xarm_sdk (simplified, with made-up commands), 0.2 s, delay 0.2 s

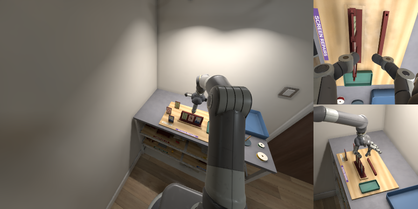R 722 89 159, 7 -1 -100, 99 -11 7, 26, tips 0 -26 176, 30 122 159, 0 23 178, -30 123 159. Camera 19 184 782, 70 24 -67, 32 -95 0
arm.set_servo_cartesian([722.3, 89.4, 158.6, 175.8, 0.0, 83.5])
arm.set_gripper_position(143)
arm.move_thumb(0.0, -25.7, 175.9)
arm.move_index(30.3, 121.8, 159.5)
arm.move_middle(0.0, 23.2, 178.3)
arm.move_ring(-30.3, 122.5, 158.9)

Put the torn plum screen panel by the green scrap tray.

arm.set_servo_cartesian([694.8, 92.6, 153.2, 175.8, 0.0, 83.5])
arm.set_gripper_position(146)
arm.move_thumb(0.0, -25.9, 175.8)
arm.move_index(30.3, 124.5, 157.2)
arm.move_middle(0.0, 23.3, 178.2)
arm.move_ring(-30.3, 124.3, 157.2)
